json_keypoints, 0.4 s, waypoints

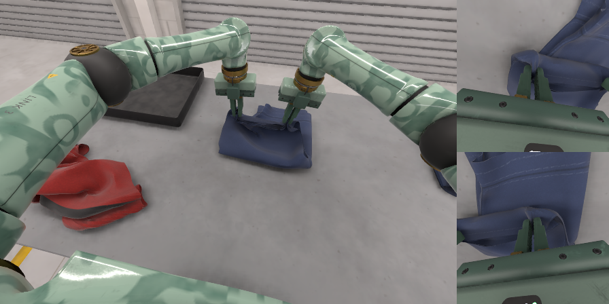R 618 -86 873, -4 10 -99, 1 -100 -10, 6. L 617 75 874, -4 -10 -99, -1 -100 10, 8. Base. Head 12 54. Camera 178 15 1270, 57 12 -81, 20 -98 0
{"right": {"points": [623.2, -98.3, 992.6, 618.1, -73.5, 874.6, 618.3, -99.3, 872.0]}, "left": {"points": [622.7, 86.7, 993.5, 617.3, 61.1, 875.6, 617.5, 88.9, 872.9]}, "base": [0.0, 0.0, 0.000], "head": [0.202, 0.949]}

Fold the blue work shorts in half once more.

{"right": {"points": [641.1, -98.3, 975.0, 630.4, -74.5, 857.3, 630.7, -98.7, 854.9]}, "left": {"points": [641.0, 86.3, 976.6, 630.5, 61.3, 858.9, 630.6, 88.1, 856.3]}, "base": [0.1, 0.0, 0.000]}
